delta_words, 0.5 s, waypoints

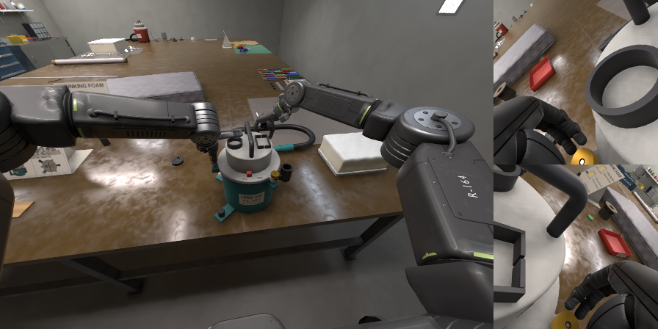R 64 354 534, -1 100 0, -85 -1 53, 31, tips 12 18 104, 20 61 106, 5 61 105, -8 34 55, -18 33 50. L -110 354 416, 0 100 0, 31 0 -95, 31, tips 13 -18 105, 20 -61 106, 5 -61 106, -8 -34 55, -18 -33 50. Base. Head -8 43. Camera 568, 0 68 73, 100 0 0

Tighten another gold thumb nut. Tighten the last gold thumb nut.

R right 0 tipaway 0 close 26t500508500i500490500m500491500r500500500l500500500 L right 0 tipaway 0 close 13t500497499i500510500m500510500r500500500l500500499 B500500500
